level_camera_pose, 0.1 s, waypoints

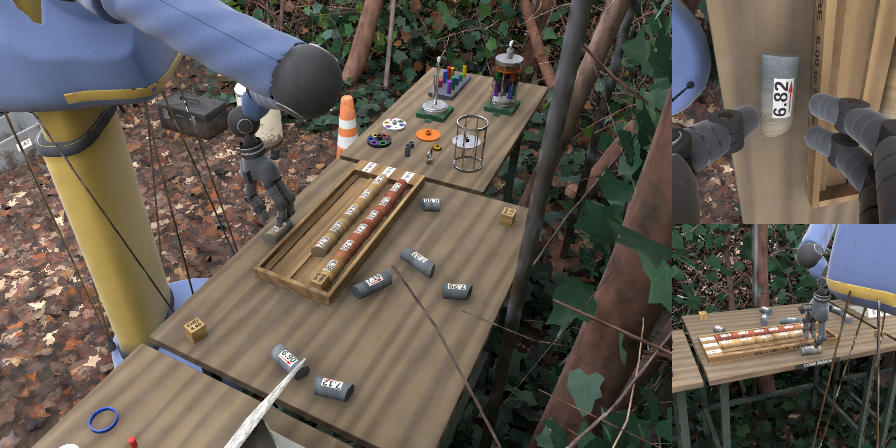R -197 884 1195, 17 98 -12, 81 -21 -55, 39, tips 0 -32 177, 15 30 178, -15 30 178. Base. Camera 953, -2 61 79, 100 4 0
R451721549517598488581479445039t500500500i500500500m500500500 B500500500

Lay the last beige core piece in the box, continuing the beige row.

R451722549517598488580479444039i500499500m500499500
